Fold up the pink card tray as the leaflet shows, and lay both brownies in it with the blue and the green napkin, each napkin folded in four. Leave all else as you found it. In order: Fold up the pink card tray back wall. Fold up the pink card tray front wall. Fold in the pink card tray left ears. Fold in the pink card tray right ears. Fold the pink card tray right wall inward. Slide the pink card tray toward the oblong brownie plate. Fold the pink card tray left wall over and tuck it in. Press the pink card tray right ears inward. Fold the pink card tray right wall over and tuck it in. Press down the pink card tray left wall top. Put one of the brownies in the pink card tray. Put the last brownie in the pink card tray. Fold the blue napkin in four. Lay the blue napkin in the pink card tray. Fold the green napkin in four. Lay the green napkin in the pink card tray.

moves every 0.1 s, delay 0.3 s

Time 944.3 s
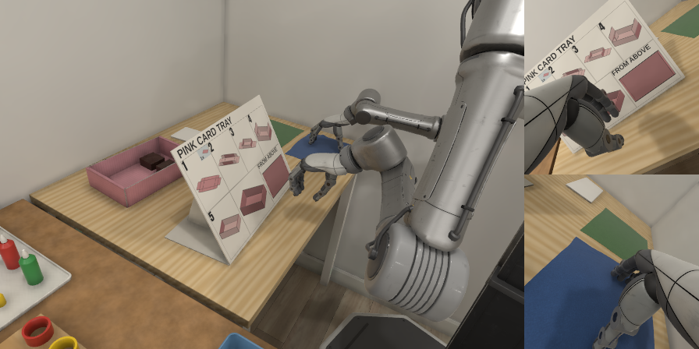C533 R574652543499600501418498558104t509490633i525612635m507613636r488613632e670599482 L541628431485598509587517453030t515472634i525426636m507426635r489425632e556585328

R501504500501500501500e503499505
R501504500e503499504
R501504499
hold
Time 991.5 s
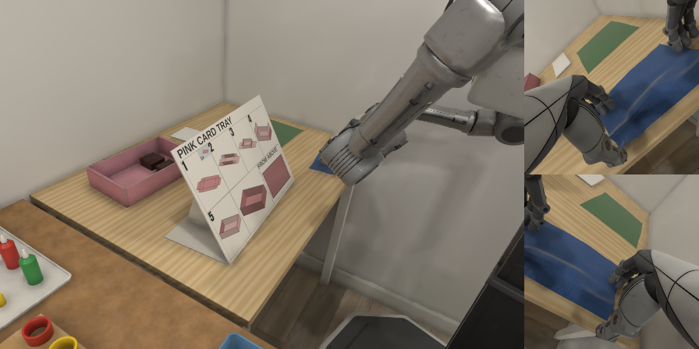C533 R605649545503600498416504554068t511507634i525592636m506591636r488591631e698594486 L579649505503600498576496435066t512491634i525409635m506409635r488408631e556590411

R502499501503500504500t501504500i500493500r500495500 L505499500503501503500t501494500i500505500m500505500r500505500
R502499500503500504500t501503500i500495500m500495500r500495500 L504499499503501503500i500505500m500505500r500505500
R502500499t501503500i500495500m500495500r500495500 L502500499t501496500i500505500m500505500r500505500
R501500499t501504500i500496500 L501501498501500501500t501496500
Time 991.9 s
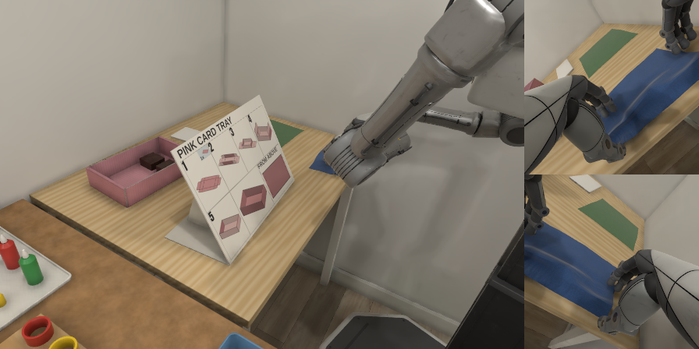C533 R605650546498600501416497554051t513518634i525586636m506584635r489585631e700594484 L581649506498600502575502434053t513485634i525416635m506416635r488415631e558591411

R500500499t500506499i500495499 L500501499t501496500
R499500499t500499500i500499500 Lt500496500i499503500m500502500
Rt500499500i500499500 Lt500501500i499500500m501500500
Rt500499500 Lt500499500i500499500m500499500
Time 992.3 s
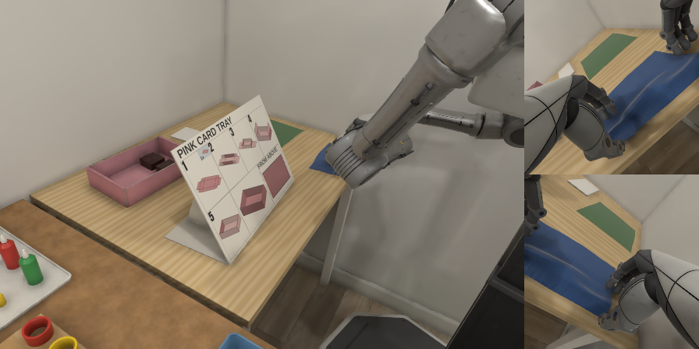C533 R606650546495600503416494553041t514522634i525580636m506579635r489580631e702594482 L582650506496600504575506434042t514479634i525421635m506421635r488420631e559591411

Lm500499500
Lt500499500
Ri500501500
R500501496 L500501496
R499503494 L499503493e496500498
R499504494 L499505493
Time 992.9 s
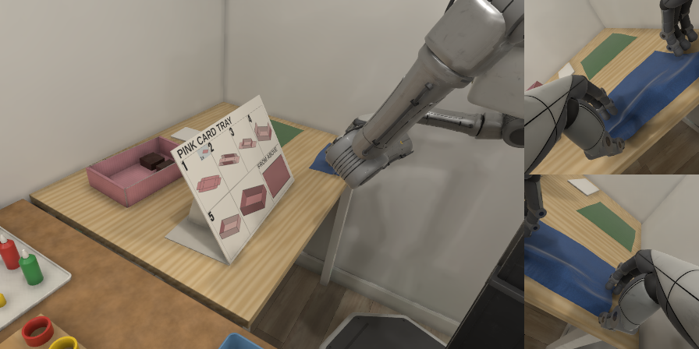C533 R606650546495600503416494553039t514523634i525578635m506579635r489579631e701594482 L582650506496600504575506434040t514477634i525421635m507421635r488421631e559591411

R499505497 L499505496
R500506499 L500506499
R500506499 L501506500
R500504499 L501504499
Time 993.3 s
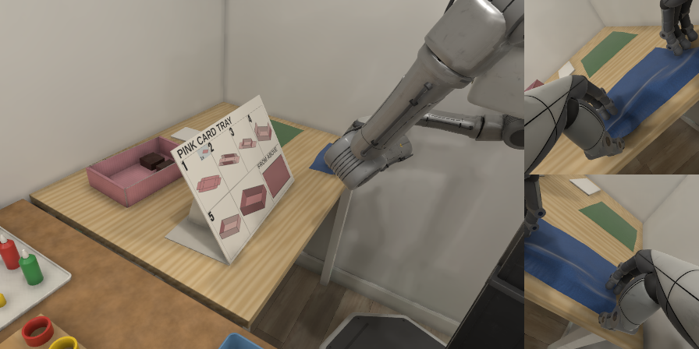C533 R605652544495600503416494553040t514523634i525579635m506579635r489579631e701595481 L582652504496600504575506434040t514477634i525421635m507421635r488421631e558591410

hold
hold
hold
Rt500500501
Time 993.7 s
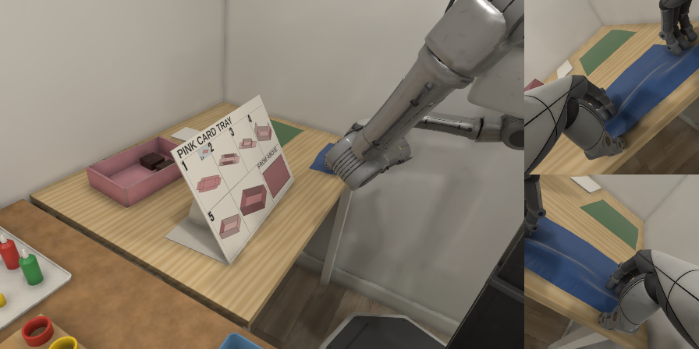C533 R605654544495600503416494553040t514523634i525579635m506579635r489579631e700595480 L582654504496600504575506434040t514477634i525421635m507421635r488421631e559592410

hold
hold
L499500500
hold
L500500499
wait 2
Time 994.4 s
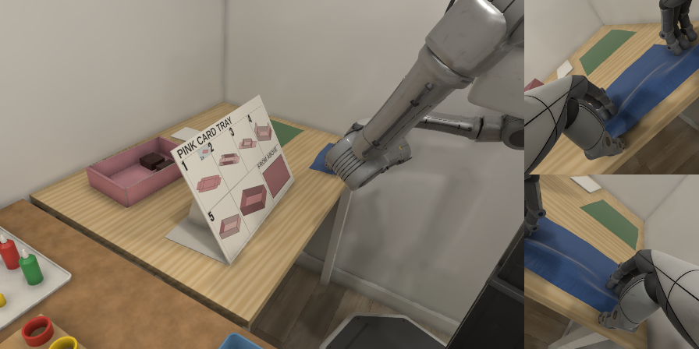C533 R605654544495600503416494553039t514523635i525579635m506579635r489579631e700595480 L582654505496600504575506434041t514478634i525421635m507421635r488421631e559592410

Rt501504500i500497500m500497500r500497500 Lt500498500i500503500m500503500r500503500
Rt501506500i500495500m500495500r500495500 Lt501495500i500505500m500505500r500505500
Rt501507500i500495500m500495500r500495500 Li500505500m500505500r500505500
Rt501506500i500495500m500495500r500495500 Li500505500m500505500r500505500
Rt501506500i500495500m500495500r500495500 Lt501496500i500505500m500505500r500505500
Rt501506499i500495500m500495500r500495500 Li500505500m500505500r500505500
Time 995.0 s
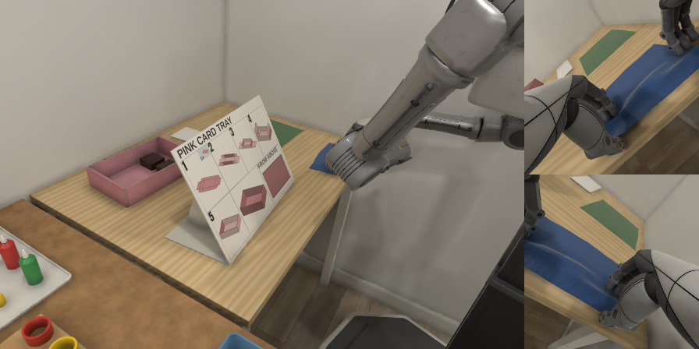C533 R605654544495600503416494553033t514526635i525575635m506575635r489576631e700595481 L582654504496600504575506434034t514475634i525425635m507425635r488425631e559592410

Rt501507499i500495500m500495500r500495500 Lt501496500i500505500m500505500r500505500
Ri500495500m500495500r500495500 Lt501495500i500505500m500505500r500505500
Rt501504500i500495500m500495500r500495500 Lt501495500i500505500m500505500r500505500
Rt501503500i500495500m500495500r500495500 Lt501495500i500505500m500505500r500506500
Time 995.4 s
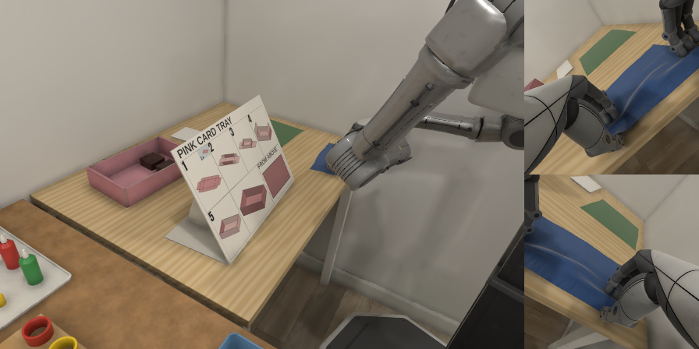C533 R605654544495600503416494553020t516532634i525569635m506569635r489569631e700595480 L582654504496600504575506434025t515472634i525431635m506431635r488431631e559592410

Rt501504500i500494500m500495500r500495500 Lt501495500i500506500m500506500r500506500
Rt501504500i500494500m500495500r500495500 Lt501495500i500506500m500506500r500506500
Rt501504500i500494500m500495500r500495500 Lt501495500i500506500m500506500r500506500
Rt501504500i500494500m500495500r500495500 Lt501495500i500506500m500506500r500506500
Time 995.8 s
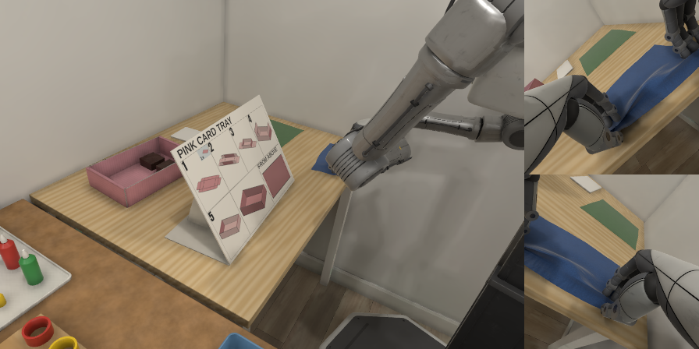C533 R605654544495600503416494553010t516537634i525564636m506563635r489564631e700595480 L582654505496600504575506434015t516468634i525436636m506437636r488437632e559592410

Rt501505500i500494499m500495500r500495500 Lt501495500i500506499m500506500r500506500
Rt501505500i500494499m500494500r500495500 Lt501493499i500506498m500506499
Rt501504499i499497499m500497499r500496500 Lt501496499i499503499m500503498
Rt501508498i498494498m500497498 Lt501491498i499504499m500504498
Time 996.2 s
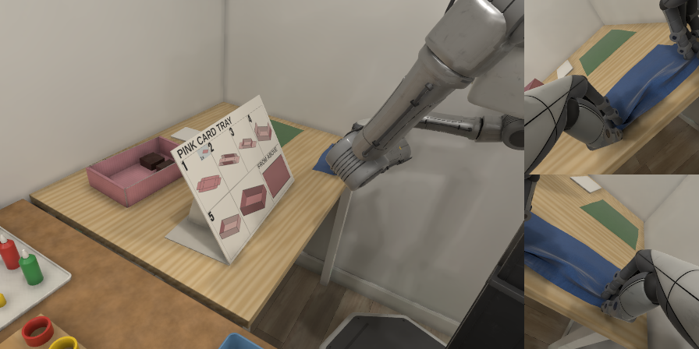C533 R605654544495600503416494553000t517540635i525556636m506556636r489556632e700595480 L582654505496600504575506434003t516463635i525444636m507444636r488445632e559592410

Rt502514496i498493497m500495497 L500501499t502487496i498506498m499506497
Rt502515495i498492497 Lt502485496i498507498
Rt502514495 Lt502486496
Rt502514496 Lt502486496
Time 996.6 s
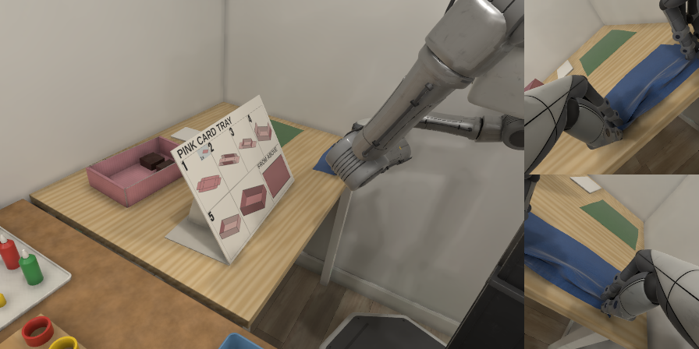C533 R605654544495600503416494553000t517540635i525553635m506555636r489552632e700595480 L582654505496600504575506434002t516463635i525446636m507444637r488448632e559592410

Rt502514496 Lt502486496
Rt502515496 Lt502486496
Rt502514495 Lt502486496
Rt502514495 Lt502486496
Rt502514495 Lt502486496
Rt502513496i499494498m500496498 Lt501487496r500499500
R500499499t501507498i500501500m500503499r500506500 L500500498t501493497i500498500m500499498r500494500
R500498499t499497499i500511501m500511500r500513500 L500499498t500501499i500488502m500490500r500488500
R500497499t499493499i500515500m500512500r500519502 L500498499t499505499i501485501m500488499r500485500
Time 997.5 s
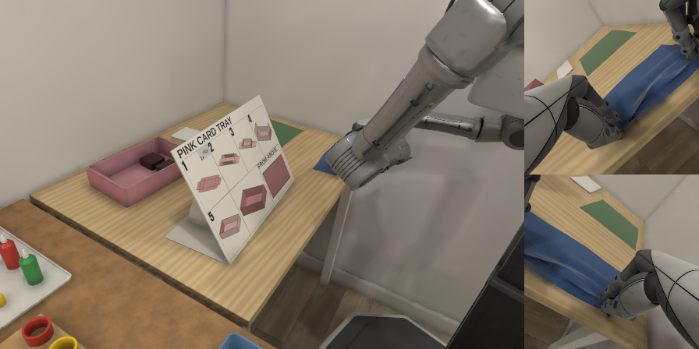C533 R605654544495600503416494553000t517540635i525553635m507554636r489552632e700595480 L582654505496600504575506434000t516463635i525448635m506445637r488448632e559592410

R501493498501500501500t500502500i500503499m500500501r500501500 L499494499500501500500t501496500i500493499m500498499r500497500
R503486496503500504500t500501500i500501499m500499500r500498499 L499487500500505500500t500499500i500496498m500500499r500499500
R505480495504500506500t500498500i500502500m500502500r500500499 L498483500500507500500t500499500i500497499m500499500r500499500
R507478494504500507500t499492500i500508500m500508499r500508500 L498481500500508500500t499506500i500493500m500494500r500494500
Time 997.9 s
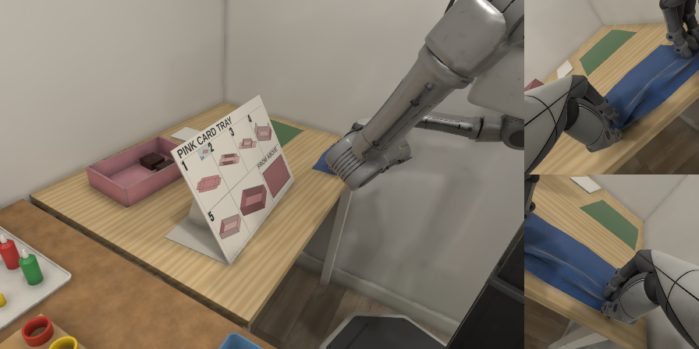C533 R605654544495600503416494553008t516538634i525561636m507564635r489565632e700595480 L582654505496600504575506434009t516464634i525440637m506436636r488437632e559592410

R507481493505500507500t500499500i500501500m500501500r500501500 L498483501500510500500t500503500i500497500m500498500r500497500e481492502
R509490488506500509500t500498500i500502500m500502500r500501500 L499490504500514499500t499504500i500496500m500496500r500496500e479490503
R510498484507500512500t500498500i500502500m500502500r500502500 L500498505499517500500e479490503
R511501482507500513500t499493500i500507500m500506500r500507500 L501500504499518500500t499506500i500495500m500494500r500494500e481490503
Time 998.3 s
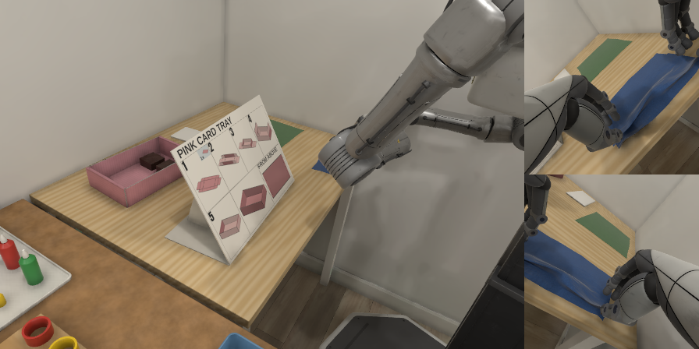C533 R607645543486599509417484553016t516534634i525567635m507567635r489568632e706594477 L581647505496600504568506427016t516465634i525433635m506433635r488433632e554590409

R511501481507500512500t500498500i500501500m500501500r500502500 L501499504500518500500t500503500i500498500m500498500r500498500e481489503
R511500482508500512500t500497500i500503500m500503500r500503500 L501499505500517499500t499505500i500496500m500496500r500496500e481488504
R511501482508500513500 L501500505500518499500t500502500m500498500r500498500e481487506
R511501482508500513500t499495500i500505500m500506500r500505500 L501500506500518499500t499505500i500495500m500495500r500495500
